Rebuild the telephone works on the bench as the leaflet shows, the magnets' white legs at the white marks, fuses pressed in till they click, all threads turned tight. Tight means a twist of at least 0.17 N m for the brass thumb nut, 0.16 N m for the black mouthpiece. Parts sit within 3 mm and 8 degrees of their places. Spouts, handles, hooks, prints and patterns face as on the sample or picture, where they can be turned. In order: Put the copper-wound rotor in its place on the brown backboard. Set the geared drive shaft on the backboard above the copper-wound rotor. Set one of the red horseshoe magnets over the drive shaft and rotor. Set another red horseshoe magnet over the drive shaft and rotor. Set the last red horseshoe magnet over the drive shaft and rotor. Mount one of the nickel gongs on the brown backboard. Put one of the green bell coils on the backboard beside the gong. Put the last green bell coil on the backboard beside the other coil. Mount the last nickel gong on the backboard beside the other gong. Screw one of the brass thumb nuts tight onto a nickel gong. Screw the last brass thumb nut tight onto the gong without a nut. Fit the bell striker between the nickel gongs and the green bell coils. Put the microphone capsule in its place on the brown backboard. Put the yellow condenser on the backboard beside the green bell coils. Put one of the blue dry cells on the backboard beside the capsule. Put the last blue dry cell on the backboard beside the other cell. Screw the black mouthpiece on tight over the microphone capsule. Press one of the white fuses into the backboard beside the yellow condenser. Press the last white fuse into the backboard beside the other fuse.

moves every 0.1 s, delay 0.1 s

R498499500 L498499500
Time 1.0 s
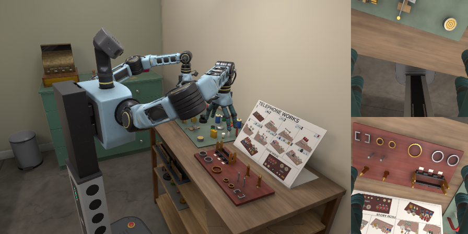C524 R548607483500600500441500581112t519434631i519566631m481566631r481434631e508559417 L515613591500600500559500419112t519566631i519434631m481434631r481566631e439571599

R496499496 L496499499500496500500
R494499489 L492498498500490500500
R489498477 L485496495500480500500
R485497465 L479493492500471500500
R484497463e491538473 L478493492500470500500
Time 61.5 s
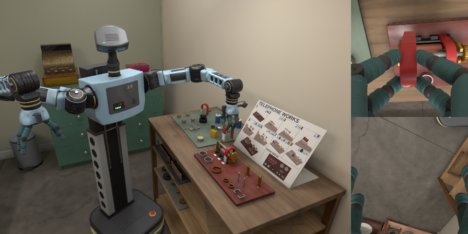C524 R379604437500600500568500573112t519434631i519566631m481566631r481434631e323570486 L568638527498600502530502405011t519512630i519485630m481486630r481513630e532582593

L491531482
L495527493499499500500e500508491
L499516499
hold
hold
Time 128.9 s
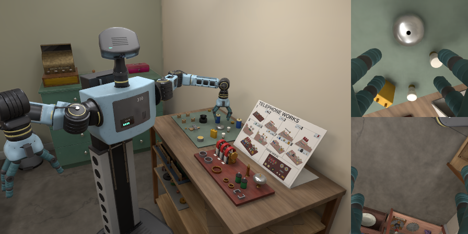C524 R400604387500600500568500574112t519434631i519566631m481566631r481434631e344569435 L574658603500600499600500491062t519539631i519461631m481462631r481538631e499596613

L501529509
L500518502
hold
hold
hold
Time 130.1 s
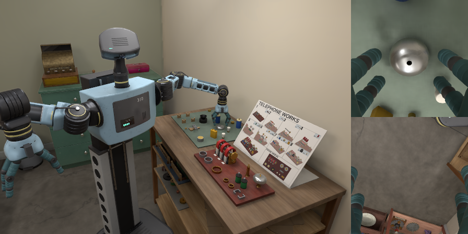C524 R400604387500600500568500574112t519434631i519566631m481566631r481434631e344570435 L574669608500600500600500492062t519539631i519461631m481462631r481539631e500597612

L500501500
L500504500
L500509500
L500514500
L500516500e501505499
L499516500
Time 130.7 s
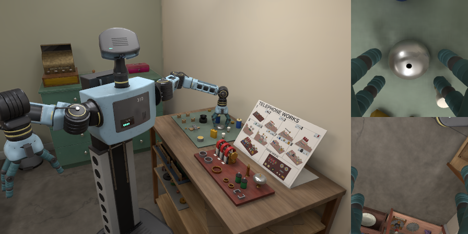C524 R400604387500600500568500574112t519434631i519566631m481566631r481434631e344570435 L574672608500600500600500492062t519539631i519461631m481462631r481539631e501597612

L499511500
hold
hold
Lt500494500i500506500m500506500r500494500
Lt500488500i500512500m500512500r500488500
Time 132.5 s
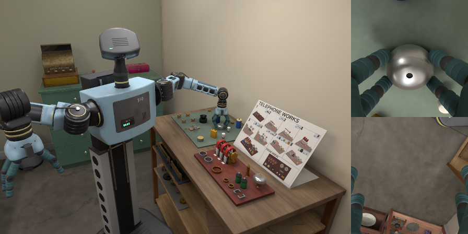C524 R400604387500600500568500574112t519434631i519566631m481566631r481434631e344570435 L574672608500600500600500492041t519529631i519472631m481471631r481528631e501598612

L501465459500501500500
L502473446
L503482437
L503487433500501501500
L503489432e528501489
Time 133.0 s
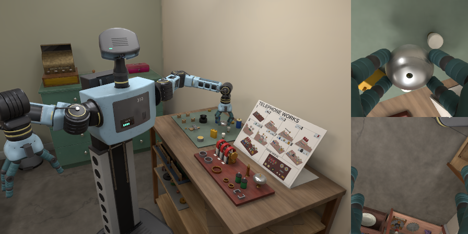C524 R400604387500600500568500574112t519434631i519566631m481566631r481434631e344570435 L576660587500600501600500491041t519529631i519472631m481471631r481528631e503596612

L503489432
L502489432499501500500
L502490432
L502490432500502500500
L502490433
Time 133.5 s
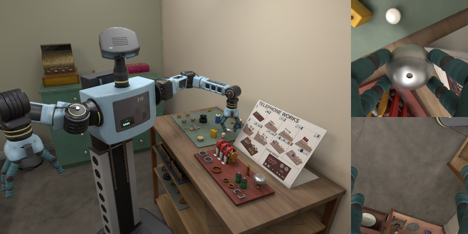C524 R400604387500600500568500574112t519434631i519566631m481566631r481434631e344569435 L578655557500600501599500490041t519529631i519472631m481471631r481528631e518595606

L502490433
L502489433499501500500
L502489432
L502489432499501500500
L502489433
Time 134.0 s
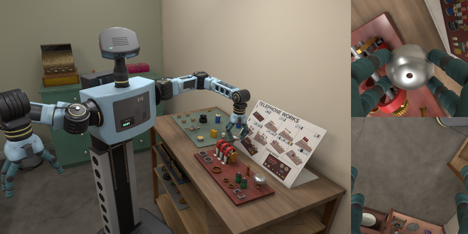C524 R400604387500600500568500574112t519434631i519566631m481566631r481434631e344569435 L581651527499600501599501488041t519529631i519472631m481471631r481528631e536592591

L502490434500501500500
L502491434
L502495435499502499500e520492443
L502501439e515495446
L502508444
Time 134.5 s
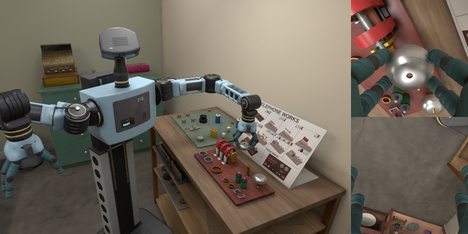C524 R400604387500600500568500574112t519434631i519566631m481566631r481434631e344569435 L583648497499600502599502486041t519529631i519472631m481471631r481528631e549590568

L502520454
L502531465
L501533480
L501529492
L501518499
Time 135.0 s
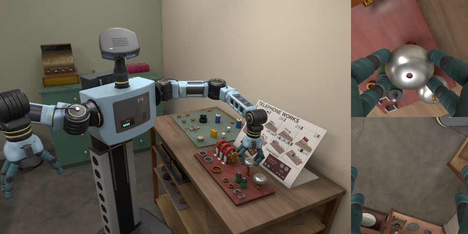C524 R400604387500600500568500574112t519434631i519566631m481566631r481434631e344570435 L584658480499600501599501486041t519529631i519472631m481471631r481528631e553592549

L500508502
L500501502500501500500
hold
hold
hold
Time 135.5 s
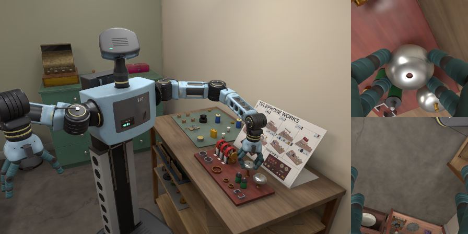C524 R400604387500600500568500574112t519434631i519566631m481566631r481434631e344570435 L584661480499600501599501485041t519529631i519472631m481471631r481528631e553594548

hold
hold
hold
L499499502
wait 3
L500501501
L501504502500500499500
L500507502
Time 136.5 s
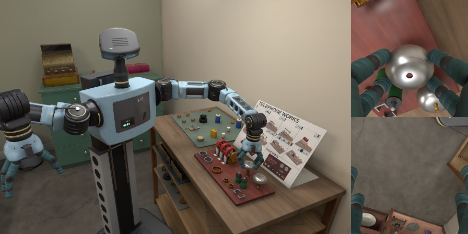C524 R400604387500600500568500574112t519434631i519566631m481566631r481434631e344570435 L584661480499600501599501485041t519529631i519472631m481471631r481528631e553594548

L500509502
L500511501
L500511501
hold
L499502501
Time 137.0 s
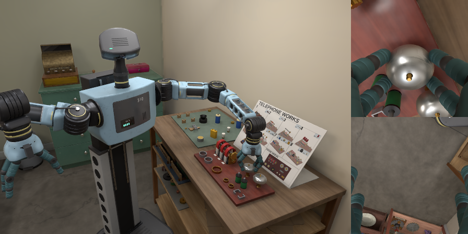C524 R400604387500600500568500574112t519434631i519566631m481566631r481434631e344570435 L584666480500600502599500485041t519529631i519472631m481471631r481528631e553595548

hold
hold
Lt500497500i500505499m500507499r500494499
Lt499500500i500499500m500499500r500499500
Lt500502500i500498500m500498500r500502500
Lt500504500i500496500m500496500r500504500
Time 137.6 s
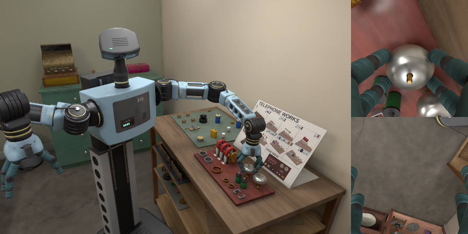C524 R400604387500600500568500574112t519434631i519566631m481566631r481434631e344570435 L584666480500600501599500485042t519529631i519471631m481471631r481529631e553596548

Lt500510500i500490500m500490500r500510500
Li500489500m500490500r500511500
Lt500506500i500493500m500493500r500507500
hold
hold
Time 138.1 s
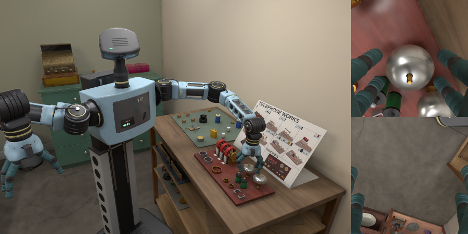C524 R400604387500600500568500574112t519434631i519566631m481566631r481434631e344570435 L584666480500600501599500485062t519539631i519461631m481461631r481539631e553596548

hold
L500491501
L500480502
L499466509500499500500
L498459519t500494500i500506500m500506500r500494500
L498463535500497500500t500488500i500512500m500512500r500488500
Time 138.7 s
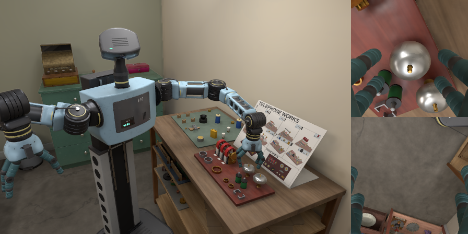C524 R400604387500600500568500574112t519434631i519566631m481566631r481434631e344570435 L584659482500600501599500485062t519539631i519461631m481461631r481539631e553594549

L498473550500496500500t500488500i500512500m500512500r500488500
L498486561500495500500t500499500i500502500m500502500r500498500
L498494567500495500500t500494499i500509498m500509498r500491498
L498499569500494501500t500498500i500503500m500504500r500497500
L497501569500494501500t500491499i500511498m500512498r500489498
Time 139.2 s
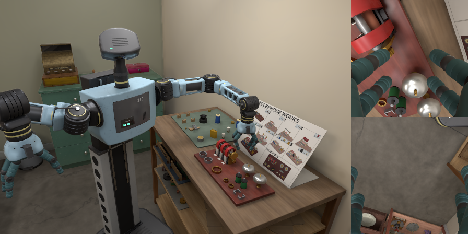C524 R400604387500600500568500574112t519434631i519566631m481566631r481434631e344570435 L583650505501600501600499492040t519528631i519472631m481472631r481528631e548591570

L497502569501494501500t500499501i500501501m500501501r500499501
L497502569501494501500t500496499i500506499m500506499r500493499
L497502570501494500500t500502501i500497501m500496501r500503501
L497502570500494500500
L497503569500495500500e461507536
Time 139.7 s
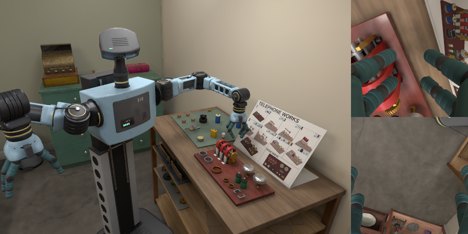C524 R400604387500600500568500574112t519434631i519566631m481566631r481434631e344570435 L581650535501600500600499501030t519524631i519477630m481478631r481523630e535593592

L498502569501495501500t500501500m500498500e462509530
L500502568501494501500
L502502568501494500500
L504503568500494500500
L506502568500494500500
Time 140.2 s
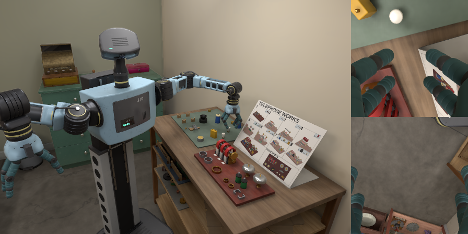C524 R400604387500600500568500574112t519434631i519566631m481566631r481434631e344570435 L580651565500600500600500510035t519525631i519475631m481475631r481526631e517595606

L508502567500494500500e481503509
L512502567501494500500e486503506
L517502566501495500500e497502501
L522502564501495500500e507500497
L528503559501495499500e518499492
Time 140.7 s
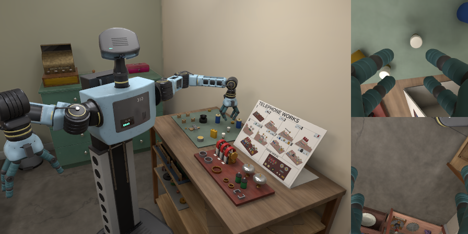C524 R400604387500600500568500574112t519434631i519566631m481566631r481434631e344570435 L584652595500600499598501518035t519525631i519475631m481475631r481526631e509596609

L533505555501495499500e528496487
L535512549501495499500e536496480
L534521542501496499500e542499474
L527530531501497499500
L519537522502498499500
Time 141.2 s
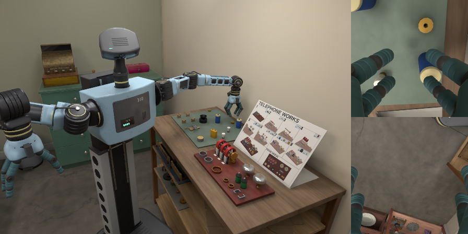C524 R400604387500600500568500574112t519434631i519566631m481566631r481434631e344570435 L597658617499600498597502525035t519525631i519475631m481475631r481526631e521596603

L511534513
L506527507502499498500
L503515503
hold
hold
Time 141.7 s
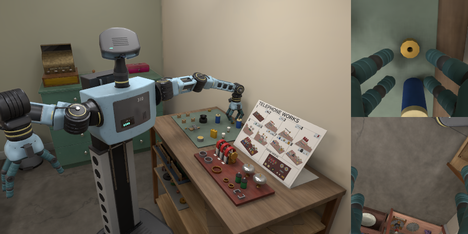C524 R400604387500600500568500574112t519434631i519566631m481566631r481434631e344569435 L601671622500600499596500527035t519525631i519475631m481475631r481526631e532596594

hold
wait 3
L499499499
hold
hold
hold
